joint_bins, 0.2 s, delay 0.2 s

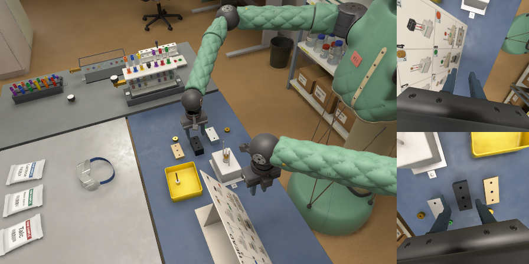R joints 92 29 -104 88 91 -77 -36, 859 -80 899, 0 0 -100, 100 8 0, 57. L joints 118 56 -122 108 101 -77 -40, 748 348 1038, 0 0 -100, -100 -7 0, 29. Torso joints 674. Camera 1017 800 1863, -13 -67 -73, -96 26 -6

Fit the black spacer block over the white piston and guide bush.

127 128 128 128 127 128 128 132 128 128 128 128 128 128 128 66 128
